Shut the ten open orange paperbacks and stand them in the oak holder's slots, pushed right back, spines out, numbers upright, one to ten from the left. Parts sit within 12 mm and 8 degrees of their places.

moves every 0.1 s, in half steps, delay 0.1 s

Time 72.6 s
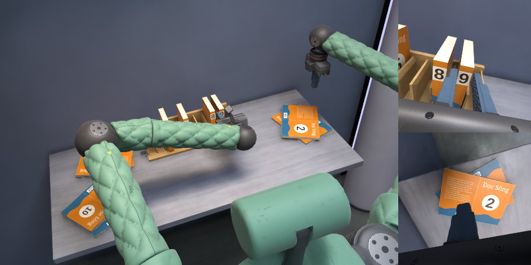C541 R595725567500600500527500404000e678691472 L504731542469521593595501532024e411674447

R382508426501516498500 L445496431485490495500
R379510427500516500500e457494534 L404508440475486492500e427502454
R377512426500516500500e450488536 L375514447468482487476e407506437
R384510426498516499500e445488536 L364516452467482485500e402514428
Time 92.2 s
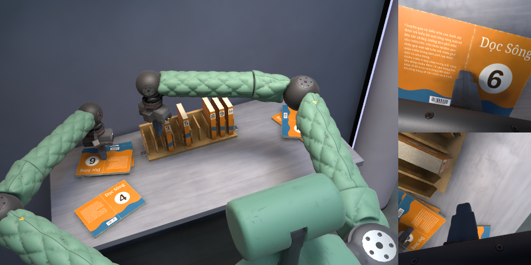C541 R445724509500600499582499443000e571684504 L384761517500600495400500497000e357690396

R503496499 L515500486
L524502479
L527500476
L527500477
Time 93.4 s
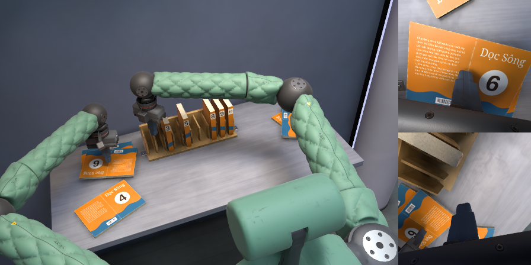C541 R438727512501600501587500451000e562686502 L391754507500600495400500497000e354686388

R393540552507462498500e373526465 L511462417
R395538553509462499500e369532457 L514468429
R395540553510462501500e362538451 L512476445
R395542553510462501500e360542440 L508484471
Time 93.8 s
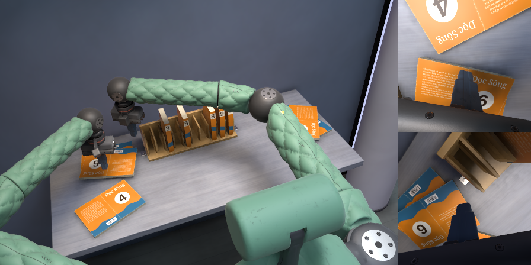C541 R415736524503600506597499475000e539690496 L393747491500600495400500497000e349685375

R405538550508466501500e361540430 L503492491
R428526537508474503500 L503498499
R454514524506482502500
R482504511
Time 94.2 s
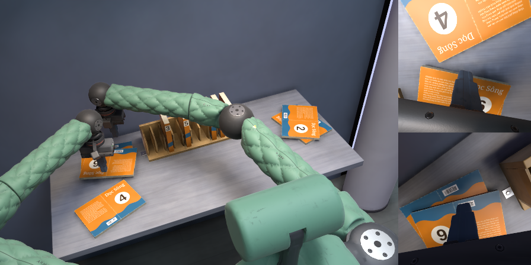C541 R395745534501599511600500499000e515696485 L393746487500600495400500497000e348685372

hold
hold
R503496499
hold
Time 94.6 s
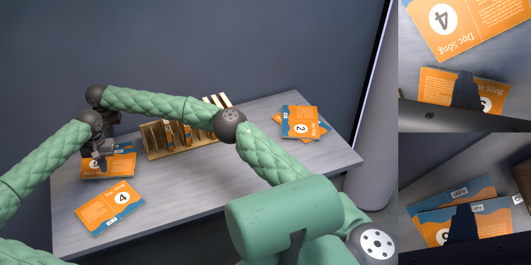C541 R392746535500599512600500503000e511697482 L393746487500600495400500497000e348685372

R501500498502500501500 L500500500
R501512498504500501500 L500514506
R502530501508500501500 L498530512502500501500
R501546503508502501500 L496546511e502520520
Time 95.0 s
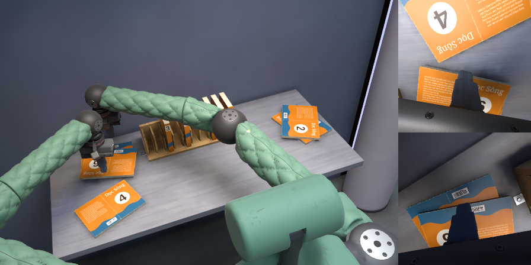C541 R391747535499599513600500503000e511698482 L393747488500600495400500497000e348685372

R500552500506502500500 L497552509502500501500e501520517
R500548500 L501550504
R503540499 L502542501
R503530497 L503530499
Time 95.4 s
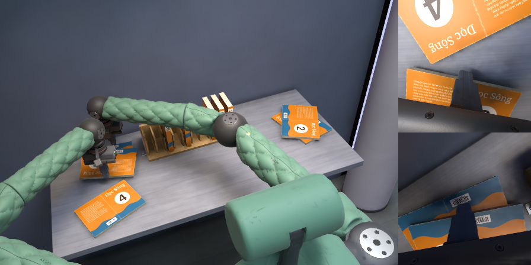C541 R391758536500598518600500502000e512702483 L392758490500600496400500497000e348689374

R504516495 L504516501
R504504493 L504504506
R505500491 L503498510
R503496491 L501496509
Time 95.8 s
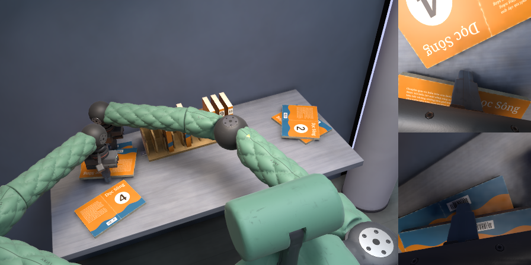C541 R391763535500598518600500502000e512705484 L392763491500600496400500497000e348691376

R503494491 L502494507
R503486492 L501486504
R501476492 L501474504502500501500
R501458490e475488481 L501458503e506488508
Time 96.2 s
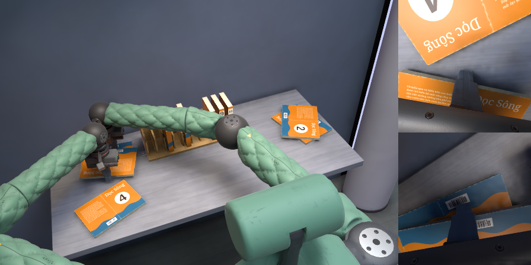C541 R391762535500598519600500502000e513705484 L392763492500600495400500497000e348691377

R503442491 L501442503e506482506
R503430491 L503430503e506482506
R501430492 L503430503e506486508
R501438492 L501436503e506486508
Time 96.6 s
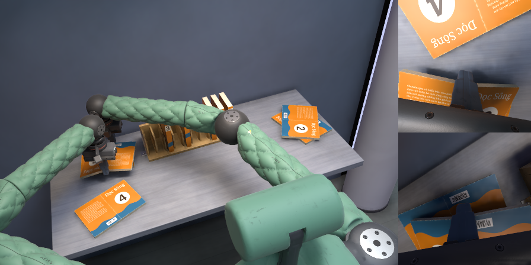C541 R391752535500598519600500502000e513699484 L392753492500600496400500498000e349686376

R501448492 L501448503e506488508
R503462492 L501462503
R503474492 L503472503
R503484492 L503482503
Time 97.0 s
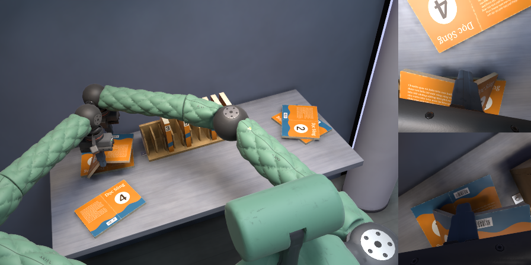C541 R391742535500598519600500502000e512694482 L392743492500600496400500498000e349683375

hold
R501494492
hold
R502496494 L503496499
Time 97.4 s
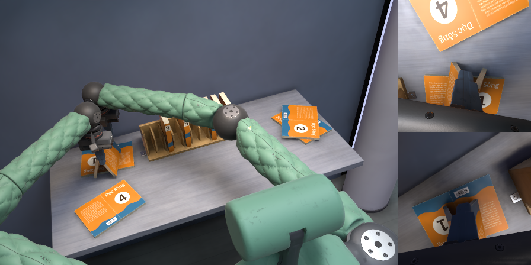C541 R391741535500598519600500502000e512693482 L392741492500600496400500497000e349682375

R502496501 L503496491
R502494507 L501496484502500501540
R502476505 L494496487502500501540
R504456501 L486494493500500500540
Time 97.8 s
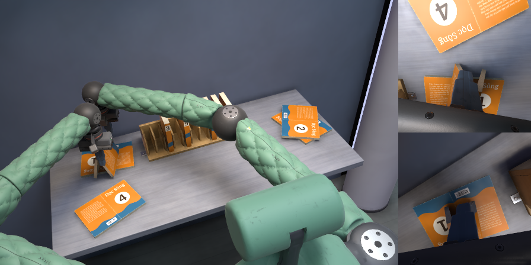C541 R391740536500598518600500502000e511693481 L392741490500600496400500497001e349683373

R504448499 L484494497500500500540
R505456498 L487496500500500500538
R503472497 L494498500
hold
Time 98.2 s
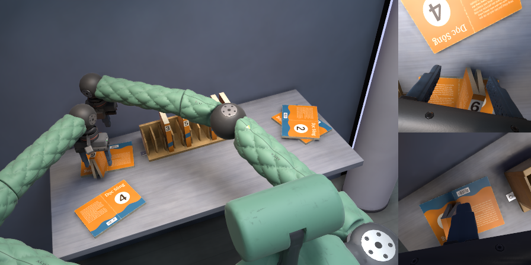C541 R391732536500598518600500502000e510689480 L388741490500600497400500497080e348684372

L503496499
hold
R505496498
hold
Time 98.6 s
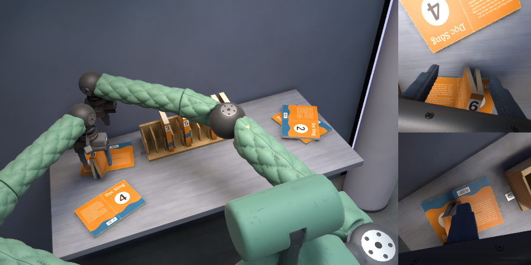C541 R391731536500598518600500502000e510689479 L388741490500600496400500497080e348684372

R515496494500502500500 L490496499
R533496490500506500500 L467496497
R561494481497512501500e552498534 L463500509508500501500e496510499
R591492470496520501500e586494551 L480504529521500501500
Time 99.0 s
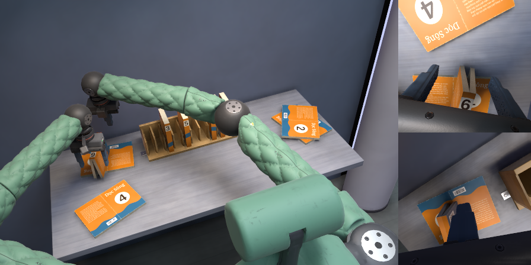C541 R395731535500598518600500499000e514689482 L383741490500600497400500497080e347684371

R612490464496524501500e606496555 L498506544529500501500
R619492460496526501500e607500551 L502508549534502501500
R617492460496526501500e602502543 L502506539525502500460
R613492460494526500500e596506535 L499502515513500500460
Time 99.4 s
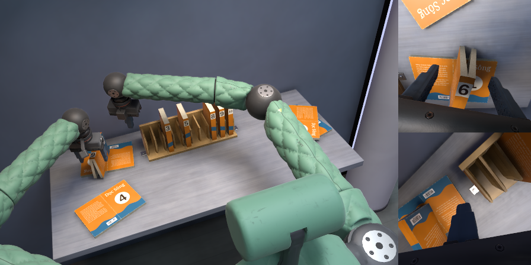C541 R418729527502599516598501482000e539685495 L382743499500598518400500498080e346686368

R601494465494522500500e584506527 L501498503504500499460
R574494475496516499500 L503496499502500501460
R544494483498510499500
R518498491
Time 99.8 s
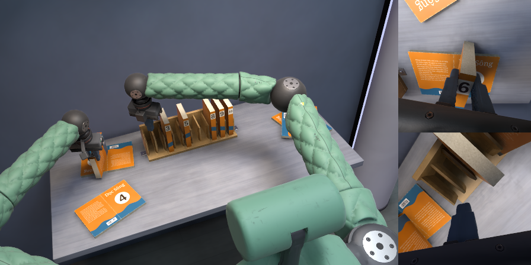C541 R436728521504599513595501468000e559683501 L382743501499598521400500498020e346688367

hold
L501498498500500500494
hold
hold
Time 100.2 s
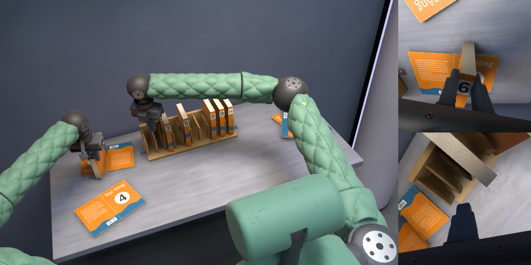C541 R437729521504599512594500467000e561684502 L382744500500598521400500499020e346688367

hold
hold
R520496490500504500500 L503486499
R541494484500508500500 L508474496498502499500
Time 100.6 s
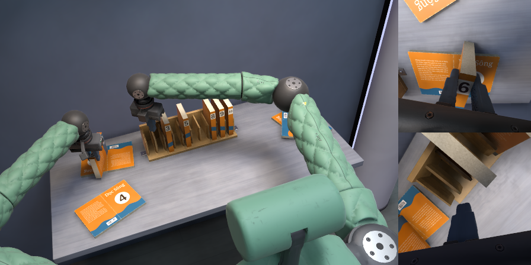C541 R438729521504599512594500467000e561684502 L382744500500598521400500499020e346688367

R573492485497516501500 L525460488499514502500
R598490491495524502500e578510514 L548454472502532501500
R616490506495530502500e595506511 L579458455502554501500
R623488519497532503500e599508508 L599468445500572500500
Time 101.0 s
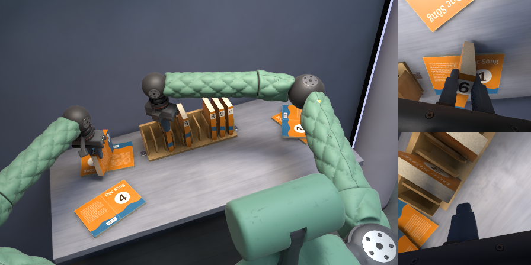C541 R454728519505599510589500454000e575684504 L388736497503598521401500515020e346686366

R620492526495532502500e598512504 L607478458500584500500
R621494531495534502500e599514500 L606480479500590500500
R622492531495534502500e599514496 L606480498500594500500
R623492529495532502500e598516491 L602478510497594501500
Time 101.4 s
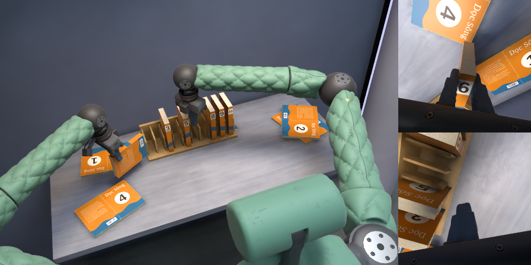C541 R480726524504600506575501434000e600684504 L410732489514598515429499570020e346686367

R623490529497532503500e597518487 L595478511496594507500
R619490528497532503500e595514482 L587478511497588516500
R621490529497534503500e594514477 L579480510497584528500
R619490528497534503500e591514474 L570480511501578540500
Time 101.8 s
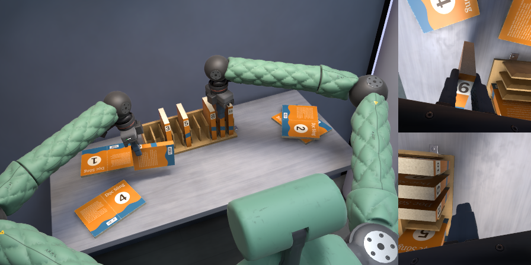C541 R506725531503600502557500418000e624686501 L430728492511599502489499599020e352682383

R617490527497532503500 L567480514507576547500
R610490525499530502500 L566478518514576551500e560448573
R582494520499522502500 L564478522523574550500e556452559
R553494512499514502500 L566476525531574546500e545460543
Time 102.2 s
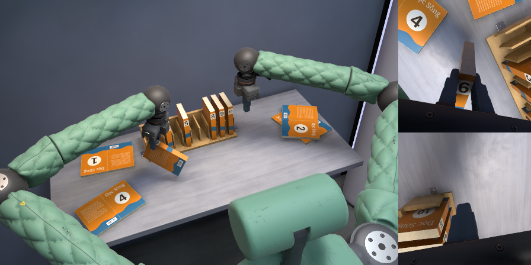C541 R529724537501600501536500407000e644688494 L444725496477597512544500590020e364671399

R524494504 L567480525536574542500e532476530
R504494499500502500500 L571482526542572538500e522488522
L579488527550566534500e516498522
L587490530557554532500e526496534
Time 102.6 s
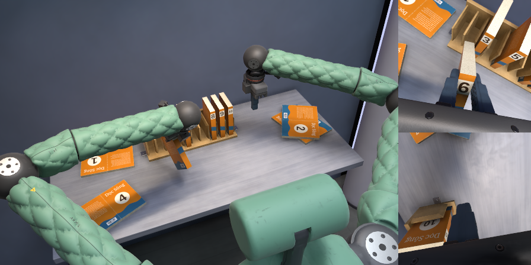C541 R535724538500600500532500405000e650689491 L459721502466578553584500554020e371663405

L599496532566536531500e555488563
R501498498 L602498530569520528500e579494590
L590500522561510521500e579508592
L561498512544504513500e562516572
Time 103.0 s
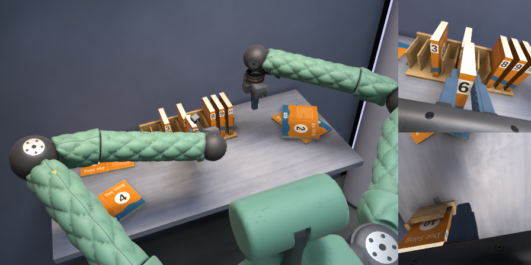C541 R535724538500600500532500405000e650689491 L480721509470536588595501532020e382660417

L528498503523500506500e536514542
L505498498508500501500e513510517
hold
L499496497
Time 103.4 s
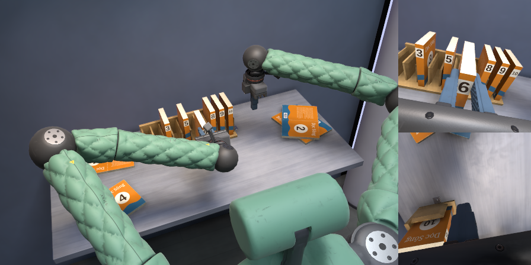C541 R534724538500600500532500405000e650689491 L485721510469521593595500532020e391661426

hold
hold
hold
R497496497 L497496497
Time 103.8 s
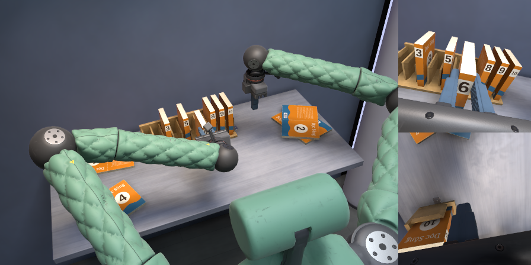C541 R535724538500600500532500405000e650689491 L486721510469521593595500531020e391661426

hold
R497496497
hold
hold
L495498509
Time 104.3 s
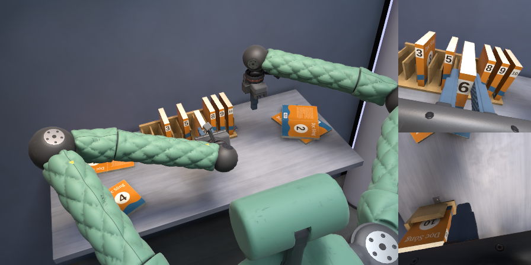C541 R534724538500600500532500405000e650689491 L485721510469521593595500531020e391661426

L488502523
L480508546502498501500
L473514567
L472518577
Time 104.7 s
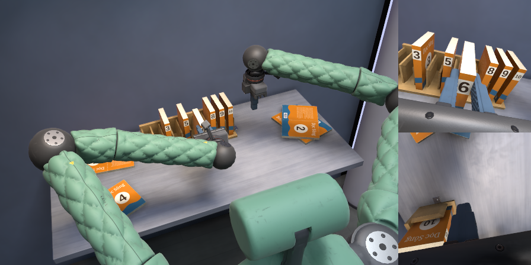C541 R534724538500600500532500405000e650689491 L483723516469521593595500532020e390663427

L470518581e499526515
L474518571e506528519
L479520556e504528518
L483518537
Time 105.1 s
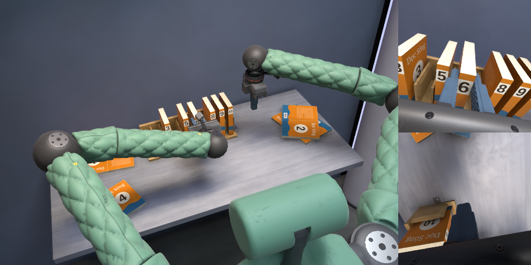C541 R534724538500600500532500405000e650689491 L478727533468521592595500532020e391668429

L491512520
L495506509
L496502505
L497500501
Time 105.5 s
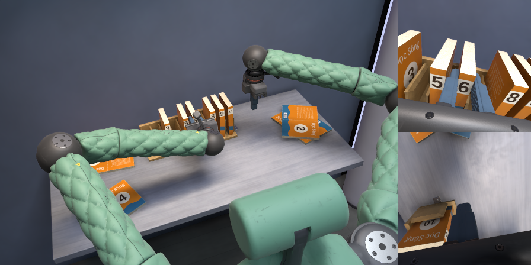C541 R534724538500600500532500405000e650689491 L475731539468521592595500532020e391671431

L498500499501500498510
L499498497501500498504
hold
hold
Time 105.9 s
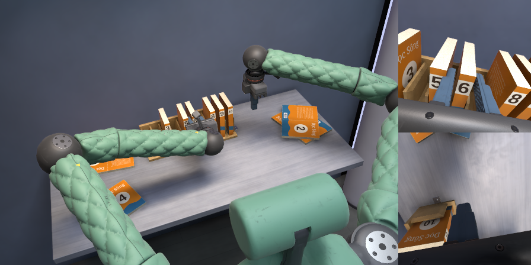C541 R534724538500600500532500405000e650689491 L475732540468521592595500532030e391671431

hold
hold
hold
hold
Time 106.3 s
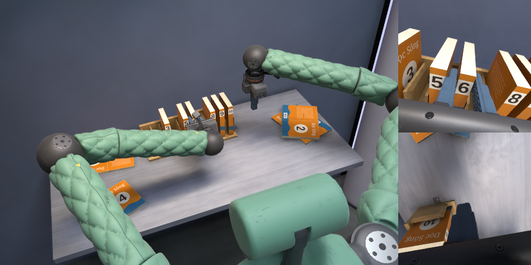C541 R534724538500600500532500405000e650689491 L475732540468521592595500532024e391671431

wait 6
R484500486501504498500 L502494482
R465504471501510498500 L507490467
R440508448501516498500 L514484446
R421510433500522500500e444494523 L513482431498500499500e497488490
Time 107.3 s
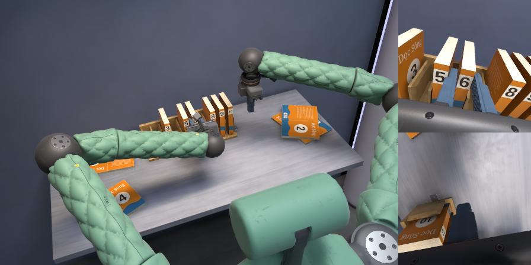C541 R529725535500600500527500404000e647689492 L476731535468521592595500532024e390671430

R406514422500526500500e430490527 L480492423487496495500e472488469
R403516418501528498500e423490529 L433506424474492491500e442494440
R401518418501526498500e416494528 L392518432463488485500e417502415
R403518418500526500500e413496527 L372524435458486481476e412508398
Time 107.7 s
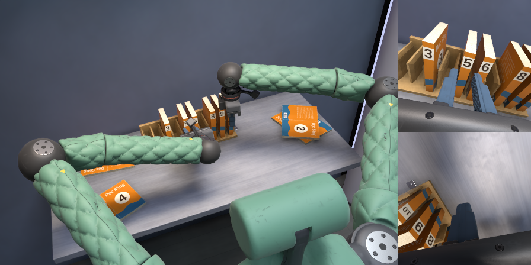C541 R510729518502600501508500400000e634686497 L468731519466535588593500536024e383667422

R405516419500528500500e409496524 L367526438454486480500
R405516419498528499500e402494522 L366528435452484479500
R403516418498528499500e396494520 L364526435453484478500
R405516419500526500500e396494515 L370524435457486477500
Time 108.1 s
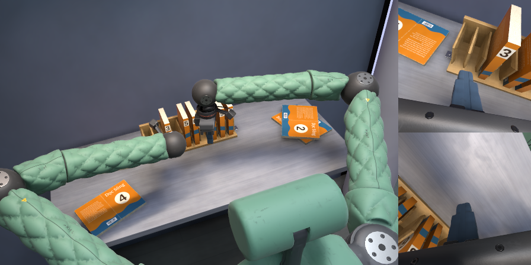C541 R489733501502600500488500401000e616683502 L439737506465566566589500546000e364668397

R405518419500526500500e391496511 L370522435458484475500
R403518418500528500500e385498508 L369524432457484473500
R405518419498528499500e385500503 L370522435457484473500
R407516420498526499500e387500497 L374520436458486473500
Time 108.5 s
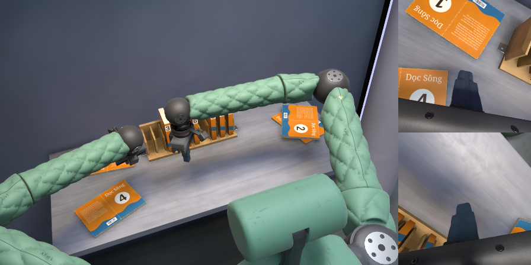C541 R468737484503600500468501405000e593680504 L411743492475589539583499556000e351675373

R407516420500526500500e382500492 L378518437459486471500
R406516417500528500500e380502487 L386516438463486473500
R406516417498528499500e381506483 L415512452472488478500
R409518420498526499500e383508477 L447506469482492485500
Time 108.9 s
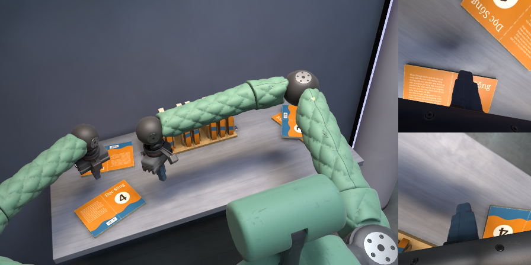C541 R447741467504600498450501414000e569678502 L385747479492599511577499564000e345683357

R407518420500528500500e381506470 L475500485
R408516422499526502500e384512467
R409514420499526502500e385512461
R417514427500524500500e395514460
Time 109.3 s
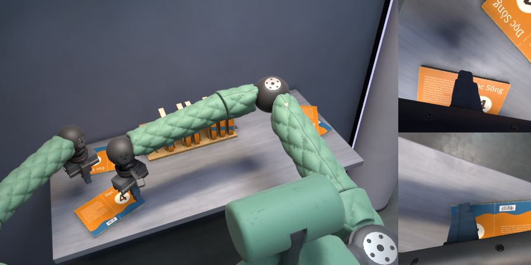C541 R426746450504600496433500425000e545677495 L380748477497600505575499566000e344685354

R438510445500518500500e420518468
R458506462499512502500e446514478
R482500483499506502500
hold
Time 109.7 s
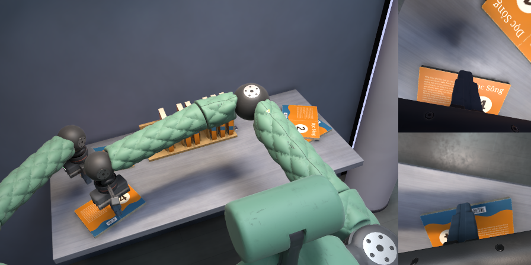C541 R413748439504600496425501434000e528678488 L380748477497600505575500566000e344685354

hold
hold
hold
hold
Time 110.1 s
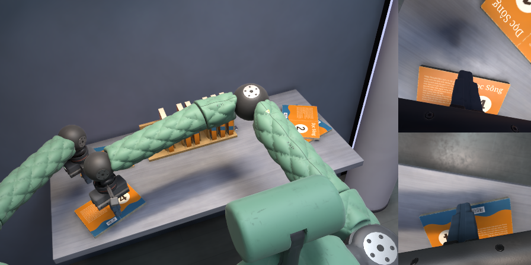C541 R413748439504600496425500434000e528678488 L380748477496600505575500566000e344685354

hold
R504496499 L504496501
hold
hold
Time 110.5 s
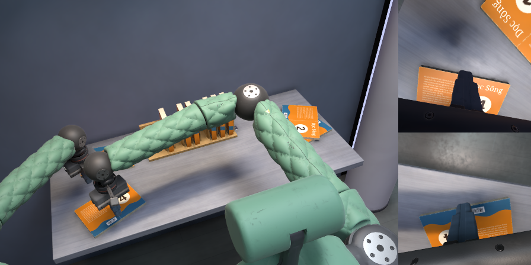C541 R413748439504600496425500434000e528678488 L380748477496600505575500566000e344685354

hold
R499514502 L506512494
R498534506 L511532491498500499500
R498548506499500502500 L511548491
